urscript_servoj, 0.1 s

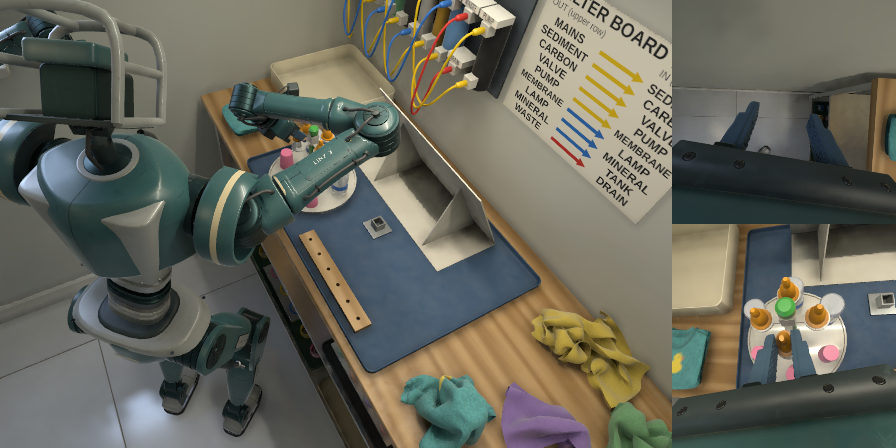R joints 111 41 -103 131 -112 102 120, 427 -199 1061, 53 -37 -76, -57 -82 1, 17. L joints 101 82 -80 126 78 -100 -105, 398 391 1090, 35 24 -91, 57 -82 0, 59. Torso joints 404. Base. Camera -414 -508 1877, 59 13 -80, 29 -95 6
servoj([1.9341, 0.7177, -1.7921, 2.2841, -1.9461, 1.7889, 2.0995]) # right
rq_move(215) # right
servoj([1.7604, 1.4293, -1.4021, 2.1939, 1.3698, -1.7494, -1.8317]) # left
rq_move(119) # left
set_torso([0.404])
set_base([0.000, 0.000, 0.0000])

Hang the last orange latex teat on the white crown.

servoj([1.9266, 0.7183, -1.7960, 2.2850, -1.9537, 1.7856, 2.1017]) # right
rq_move(220) # right
rq_move(118) # left
set_base([0.000, 0.000, 0.0002])
